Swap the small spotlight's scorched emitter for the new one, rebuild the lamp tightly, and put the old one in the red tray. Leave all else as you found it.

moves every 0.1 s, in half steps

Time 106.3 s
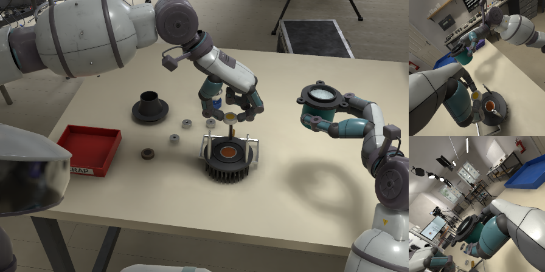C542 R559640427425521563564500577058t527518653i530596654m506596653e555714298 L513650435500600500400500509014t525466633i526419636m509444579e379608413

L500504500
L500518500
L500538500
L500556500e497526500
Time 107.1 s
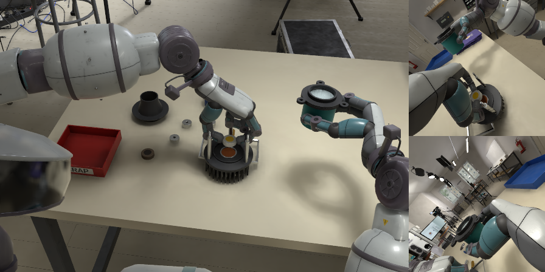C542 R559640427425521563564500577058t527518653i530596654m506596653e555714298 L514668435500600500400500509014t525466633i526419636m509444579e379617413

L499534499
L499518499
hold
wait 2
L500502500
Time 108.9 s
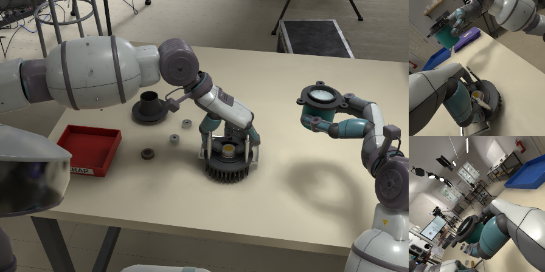C542 R559640427425521563564500577058t525518653i529596654m505596653e555714298 L513674435500600500400500509015t525467633i526419635m509444579e378621413

Lt500501500i500499500
L500498500t500501500i500498501
L500486500t500505500i499494501m500500501
L500470500t500509499i498488500m500501506
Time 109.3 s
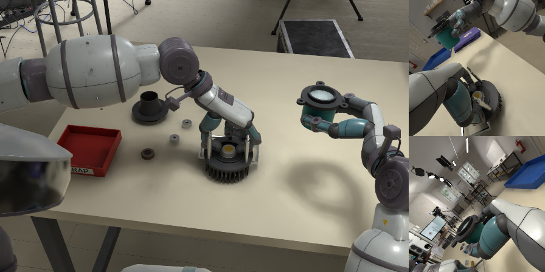C542 R559640427425521563564500577058t525518653i529596654m505596653e555714298 L513672435500600500400500509021t524471633i526414636m509444580e378621413

L500450500t500506500i499492500m500502509e499470501
L499436499t500502500m500502509e503460503
L500420500m500500507e501454501
L500414500i500501500m500499505e504454501
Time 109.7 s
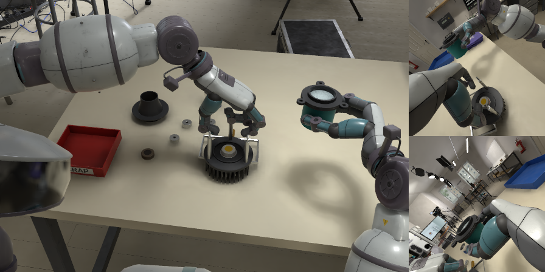C542 R559640427425521563564500577058t525518653i529596654m505596653e555714298 L513658435500600500400500509028t524475633i525408635m509446591e379614413

L500416500e503456500
L500432500e506464500
L500458500
hold
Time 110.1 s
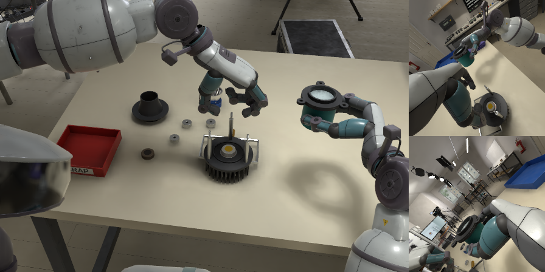C542 R559640427425521563564500577058t525518653i529596654m505596653e555714298 L513647435500600500400500509027t524475633i525409635m509445593e379606413

hold
hold
L500500500t500500501i500499502m500500501
Lt500506509i499491511m499499514
Lt501519518i501476518m498488538
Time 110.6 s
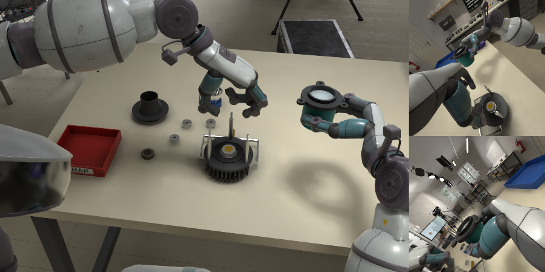C542 R559640427425521563564500577058t525518653i529596654m505596653e555714298 L513647435500600500400500509030t524477636i524406640m508446597e379606413

Lt499531517i503470514m497454555
Lt498529509i506477506m498429544
Lt497517501m499449521
Lt498508498i502495499m500471501
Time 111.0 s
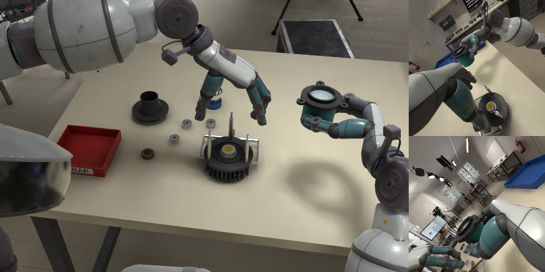C542 R559640427425521563564500577058t525518653i529596654m505596653e555714298 L513647435500600500400500509112t523510653i529373654m505382656e379606413

Lt499504499m500488499
hold
hold
hold
L500498500i500498499
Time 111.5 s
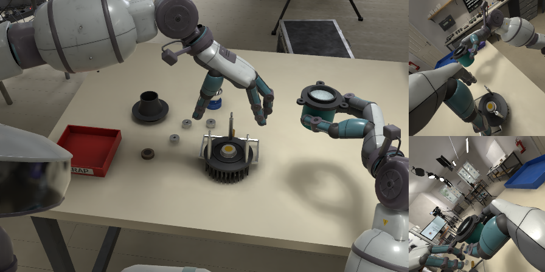C542 R559640427425521563564500577058t525518653i529596654m505596653e555714298 L513647435500600500400500509119t522514652i529374655m505370655e379606413

L500484503t500496501i500502500m500503500
L499472507t500493502i501504500m500507500
L497470525t500490501i501505499m500510500
L496480544t500490501i500503498m500510500
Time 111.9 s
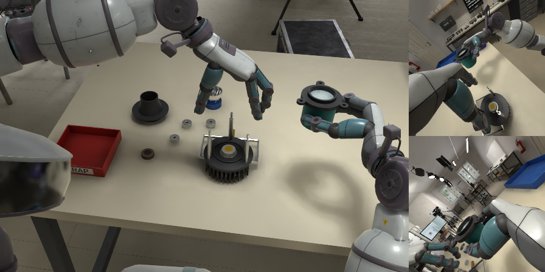C542 R559640427425521563564500577058t525518653i529596654m505596653e555714298 L513643437500600500400500509107t522507654i530382657m505377655e380605413

L493496566t499489500i500502498m500510500e518502501
L491512579t499490500i500504499m500510500e521508502
L488526590t500491500i500507500m500511500e528516503
L487534598t500491500i500509500m500511500e534522503
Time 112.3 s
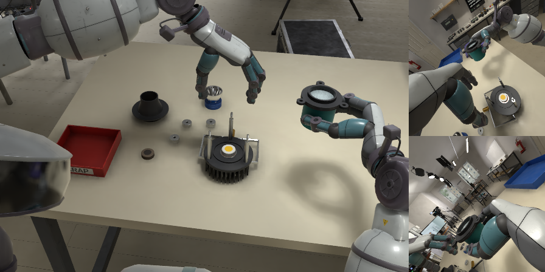C542 R559640427425521563564500577058t525518653i529596654m505596653e555714298 L511644452500600499400500509084t521494654i530388655m506391655e384607413

L487540598t500491500i500510500m500511500e538524502
L487544598t500492500i500510500m500505500e542524500
L488546596t500503500i500499500m500501500e552524499
L490546595t500498500i500501500m500503500e558520496
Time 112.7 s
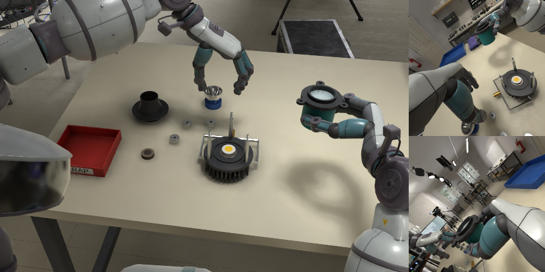C542 R559640427425521563564500577058t525518653i529596654m505596653e555714298 L509652472500600499400500509066t521486654i530398655m506400655e394612413

L491546588t500501500i500502500m500502500e565516495
L491542579t500497500e568510492
L491534568t500501500i500499500
L494528557t500497499i500501499m500501499
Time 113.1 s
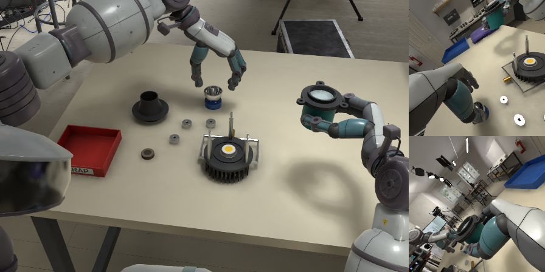C542 R559640427425521563564500577058t525518653i529596654m505596653e555714298 L507661488500600499400500509065t521486654i530399655m506402655e408615412

L497524542t500500499i500501500m500500499
L498518530t500497500i500503500
L499508518t500497500m500501500
L499502507t500498500m500500501
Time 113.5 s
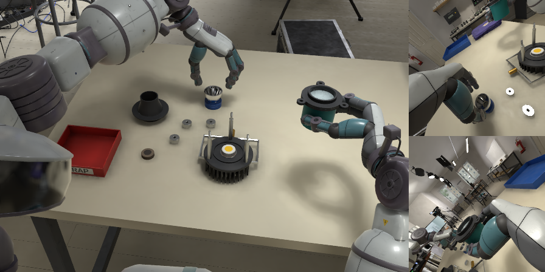C542 R559640427425521563564500577058t525518653i529596654m505596653e555714298 L506665495500600499400500509061t521483653i530401655m506402654e419615409

hold
Lm500499500
hold
L500510500
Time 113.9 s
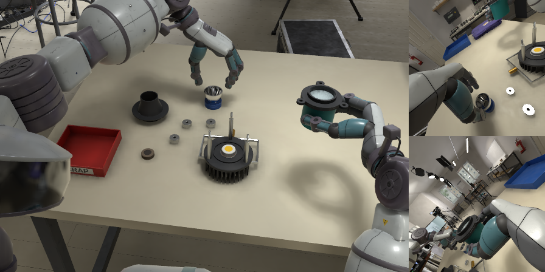C542 R559640427425521563564500577058t525518653i529596654m505596653e555714298 L506665495500600500400500509060t521482653i530402655m506402654e419615410

L500528500
L499548499
R500500500 L500558500
L499554501t500497500i500504500m500503500
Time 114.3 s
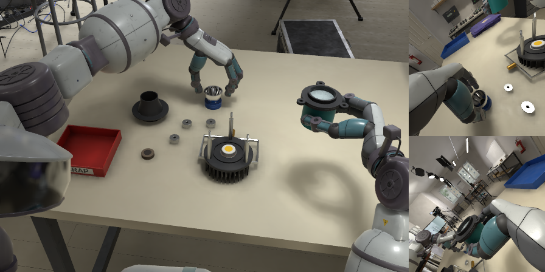C542 R559640427425521563564500577058t525518653i529596654m505596653e555714298 L506673495500600500400500509060t521482653i530402655m506402654e419619409

L500544500t500493500i500507500m500507500
L500526500t500490500i500510500m500510500
L501510499t500489500i500510500m500510500
L500502500t500490500i500511500m500510500
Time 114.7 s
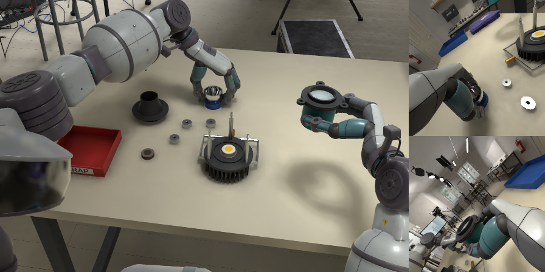C542 R559640427425521563564500577058t525518653i529596654m505596653e555714298 L506679495500600500400500509043t521474653i530410655m506412654e420622409

Rt500543489m502486497 Lt500500499i500502499m500498500
Lt501496498i500505498m500497499
Lt501491498i500507498m500498499
Lt501489499
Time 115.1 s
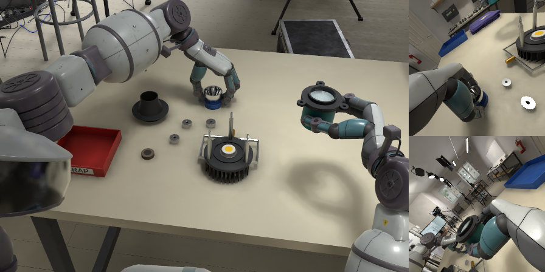C542 R559640427425521563564500577058t523518653i529596654m506597654e555714298 L506679495500600500400500509042t521474653i530411654m506412654e420622409

Lt501489499i500508499m500503500
Li500510498
Rt503542489m501484496 Lt502489498m500503500
Li499511498
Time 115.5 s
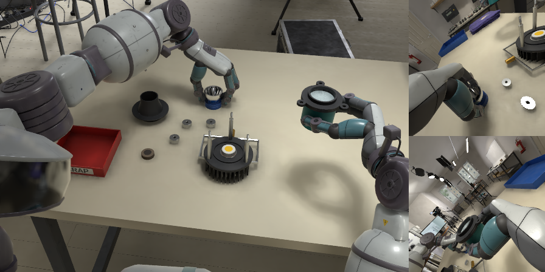C542 R559640427425521563564500577058t523518653i530596654m506597654e555714298 L506679495500600500400500509039t521473653i530411655m506416653e420622409

hold
L500492500
L500482497
L501468496
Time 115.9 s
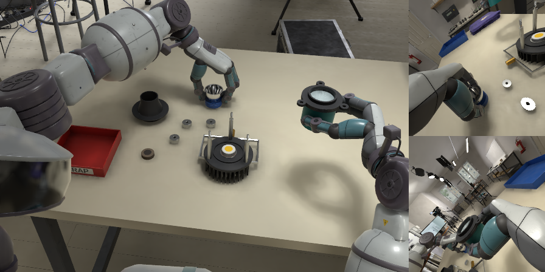C542 R559640427425521563564500577058t523518653i530596654m506597654e555714298 L506677495500600500400500509039t521472653i530411655m506416653e420622409

Rt504542489 L500456492e476480507
L501444482e458472511
L503434466
L506430446
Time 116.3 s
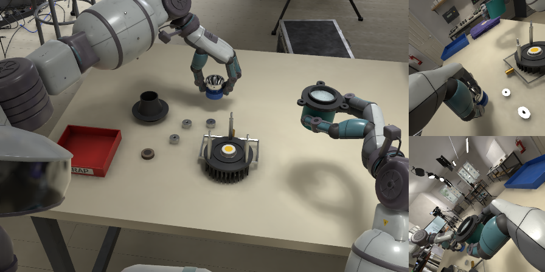C542 R559640427425521563564500577058t524518653i530596654m506596654e555714298 L506666490499600500400499509039t521472653i530411655m506416653e411617411

L507426431
L509428418
L510432408e428470507
L513438402e435470503
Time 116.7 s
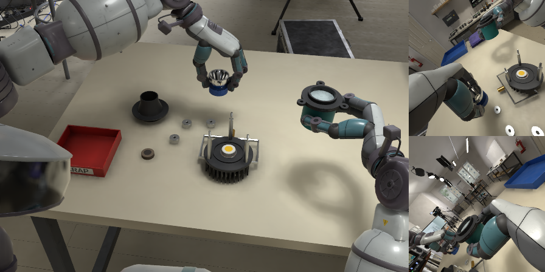C542 R559640427425521563564500577058t524518653i530596654m506596654e555714298 L508652474499600501400499509039t521472653i530411655m506416653e396612413

L513442400e443472500
L513450397e451474498
L513456397e459472498
Rt504542489 L512468398e467478498
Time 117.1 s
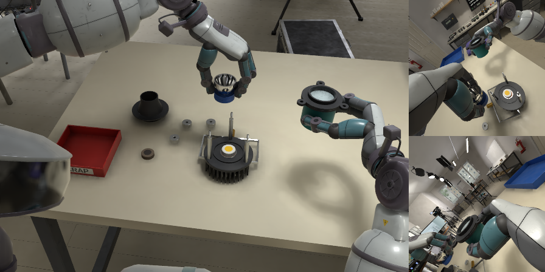C542 R559640427425521563564500577058t525518653i530596654m506596654e555714298 L511642453500600501400500509039t522472653i530411655m506416653e385606413

L513476405e472480497
L510490417
L509506432
L507518456
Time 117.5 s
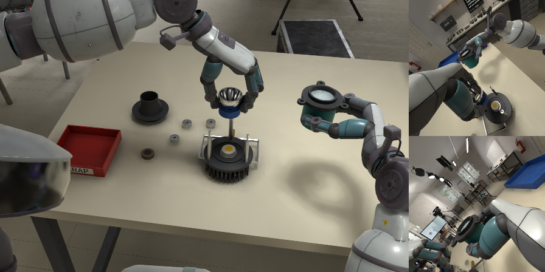C542 R559640427425521563564500577058t526518653i529596654m506596654e555714298 L513641437500600501400500509039t522472653i530411655m506416653e380603413

L504524476
L500518492
L500508497
hold
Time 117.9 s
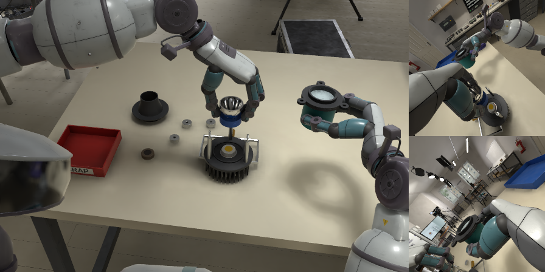C542 R559640427425521563564500577058t526518653i529596654m506596654e555714298 L513644435500600500400500509039t522472653i530411655m506416653e379605413

hold
hold
L499516499
L499536499
L497556500e492526500
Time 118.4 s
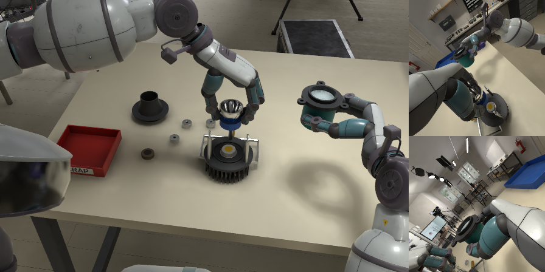C542 R559640427425521563564500577058t526518653i529596654m506596654e555714298 L513647435500600500400500509039t522472653i530411655m506416653e379607413

L499562501e494526500
L499564501e494530500
L499556499e497530500
L499544499e500524500
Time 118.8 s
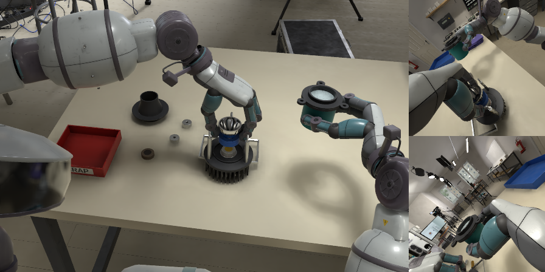C542 R559640427425521563564500577058t526518653i529596654m506596654e555714298 L513660435500600500400500509039t522472653i530411655m506416653e378613413

L500530500e496516499
L500516500
L500506500
hold
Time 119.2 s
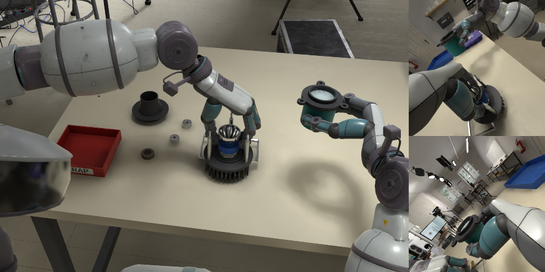C542 R559640427425521563564500577058t526518653i529596654m506596654e555714298 L513664435500600500400500509039t522472653i530411655m506416653e378615413

hold
L500504500
L500508500
L500512500
L499512499
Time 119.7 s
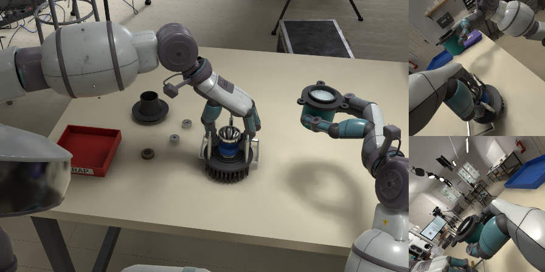C542 R559640427425521563564500577058t526518653i529596654m506596654e555714298 L513665435500600500400500509039t522472653i530411655m506416653e378616413

L499512499
L500510500
L501506499
hold
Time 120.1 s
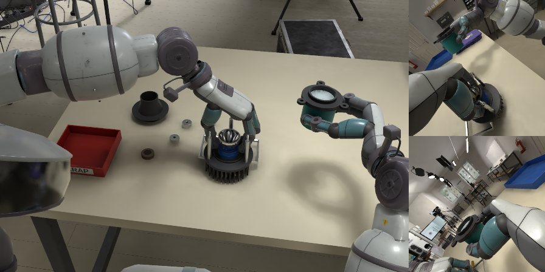C542 R559640427425521563564500577058t526518653i529596654m506596654e555714298 L513667435500600500400500509039t522472653i530411655m506416653e378617413

L500500500
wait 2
Lt501495499i500506499
L500498500t500501500i500501500
Li500499500m500499500
Li500499500
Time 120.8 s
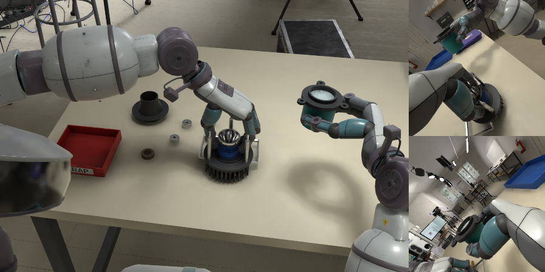C542 R559640427425521563564500577058t526518653i529596654m506596654e555714298 L513667435500600500400500509041t521474653i530410655m506416653e378617413

Lt501500500i500499500m500498500
L500498500t500501500i500499500m500498500
L500486500t500505500i500495500m500494500
L500470500t500508500i500493500m500490501
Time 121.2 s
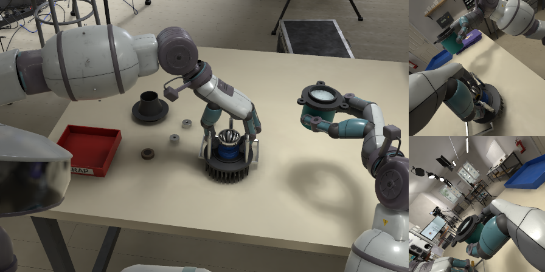C542 R559640427425521563564500577058t526518653i529596654m506596654e555714298 L513666435500600500400500509046t522476653i530407655m506413654e378617413

L499452499t500506500i500495500m500491501e501470501
L499440499e504464501
L500426500m500497500e503458500
L500422500e506458500
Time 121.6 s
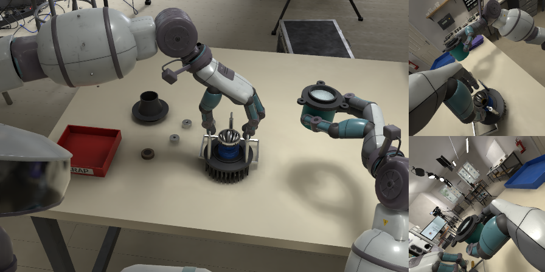C542 R559640427425521563564500577058t526518653i529596654m506596654e555714298 L513655435500600500400500509058t521482653i530402655m506404654e378610413

L497426500500494500500i500501499e499456499
L493436501500486500500e489458497
R490500501 L480448506500474500500t500499500
R477500503 L463460508500466500500
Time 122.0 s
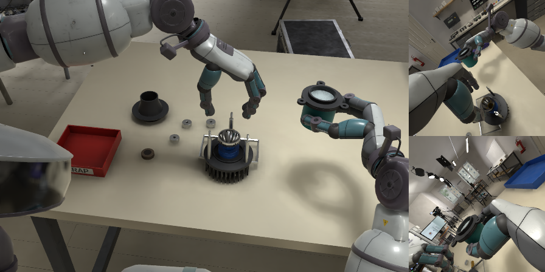C542 R559640427425521563564500577058t526518653i529596654m506596654e555714298 L511642435500600500400500500058t521482653i530403654m506403654e376602413

R465500504e482508507 L452470511500462500500
R456500507 L448478512500462500500
R445500510 L448484512500462500500
R438502511e473514513 L448486512500464500500e446466483
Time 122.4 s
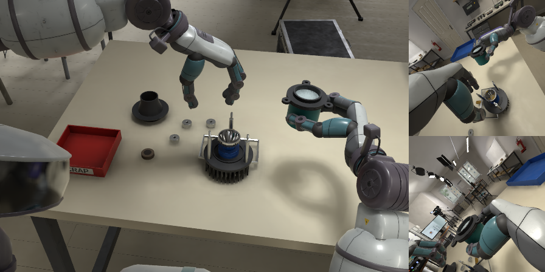C542 R550641428425521563564500577058t526518653i529596654m506596654e551716300 L501636438500600500404500473058t522481653i530403654m506403654e365594410

R426502511e465516515 L445488512500464500500e448466481
R418502511e460518517 L442492512500462500500e451468481
R414500512e459516518 L442494512500462500500
R415502511e456516521 L445496512500462500500
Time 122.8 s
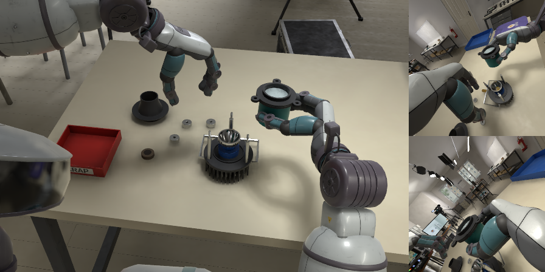C542 R535641431425521563564500576058t526518653i529596654m506596654e543719303 L490635440500600500414500449058t522481653i530403654m506403654e354588406

R424502511e457514520 L446496514499462501500
R431504510e462514518 L445498512500462503500
R441502508e467510515 L449498511501466501500
R450502507e472508514 L456498510501470501500
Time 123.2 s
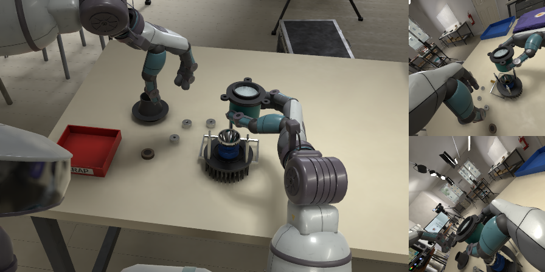C542 R520642433425521563564500576058t526518653i529596654m506596654e535722307 L479634443500600500430500428058t521481653i530403654m506403654e347584403

R462500507t501543489i500474495 L475498506500482500500
R473500504
R486500503 L500502500
hold
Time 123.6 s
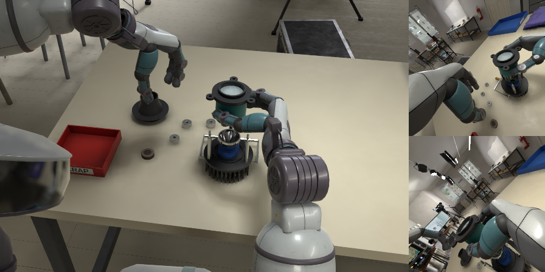C542 R514642434425521563564500577058t525518653i530596655m506596654e532723308 L476634444501600500436500423058t522481653i530403654m506403654e345583402

hold
hold
R499498499 Lt500501500i500498501m500501500
Lt500508501i498490502m500512496
Lt500519501i495479501m501531476
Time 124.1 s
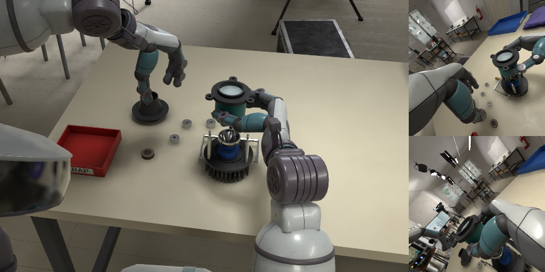C542 R514642434425521563564500577058t525518653i530596655m506596654e532723309 L476634444500600500436500423062t521486654i529396656m506411651e345583402

Lt500526500i493477499m502539453
Lt500524498i494479497m503526449
Lm502510467
hold
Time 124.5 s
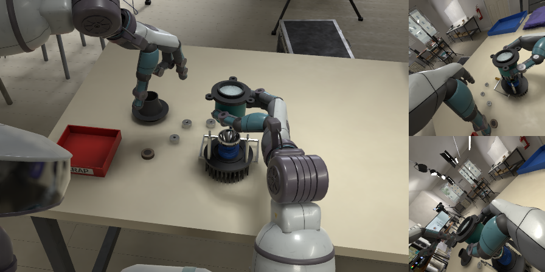C542 R514642434425521563564500577058t525518653i530596655m506596654e532723309 L476634444500600500436500423084t521513652i522371653m509445596e345583402

Lm500501495
hold
hold
Rt503543489
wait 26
